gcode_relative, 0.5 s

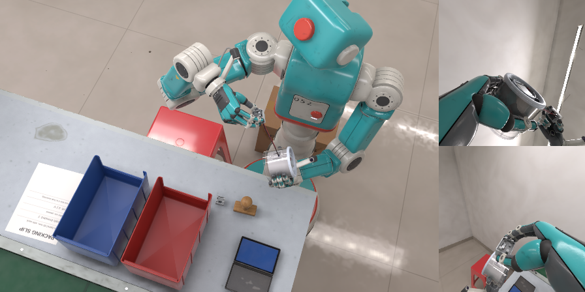R 298 -98 464, -13 87 -47, 92 28 26, 19, tips 9 15 83, 15 43 83, 4 43 84, -6 28 37, -14 27 34. L 321 -28 351, -11 -41 91, -92 -30 -25, 59, tips 11 4 82, 14 -67 82, 3 -65 84, -8 -65 81, -19 -69 67. Camera 759 -38 1228, -44 -13 -89, -33 94 3

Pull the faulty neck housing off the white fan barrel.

T1 G91 G1 X-1.2 Y-1.9 Z3.0 A0.0 B0.0 C0.0 S3.7
T1 M100 (thumb) 2.4 5.8 -3.7
T1 M100 (index) -0.2 -2.5 -0.7
T1 M100 (middle) -0.1 -1.6 -0.5
T2 G91 G1 X-0.3 Y0.0 Z1.1 A0.0 B0.0 C0.0 S44.3
T2 M100 (ring) 0.4 1.1 0.8
